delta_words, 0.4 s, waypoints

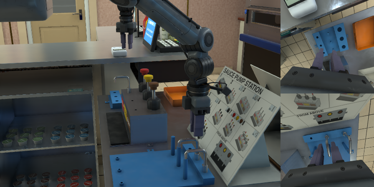R 172 437 964, 0 100 0, 15 0 -99, 25. L -73 286 1681, 0 100 0, 93 0 -36, 26. Base. Camera 561, -1 31 95, 100 2 0

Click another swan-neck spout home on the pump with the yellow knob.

R left 2 down 38 away 1 L right 0 B500500500
